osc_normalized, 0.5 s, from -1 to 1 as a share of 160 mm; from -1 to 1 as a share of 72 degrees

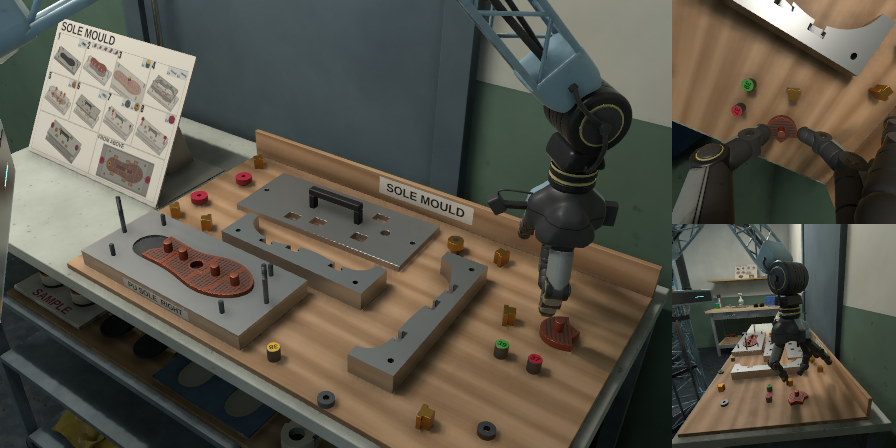R 851 18 95, -1 1 -100, 49 87 0, 34, tips 0 -30 176, 30 124 157, 0 28 178, -30 125 157. Base. Camera 314 -640 729, 26 79 -55, 95 -32 0

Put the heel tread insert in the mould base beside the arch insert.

[0.098, -0.069, -0.068, -0.002, 0.002, 0.000, 0.55, 0.000, 0.000, 0.000, 0.000, 0.000, 0.000, 0.000, 0.000, 0.000, 0.000, 0.000, 0.000, 0.000, 0.000, 0.000]
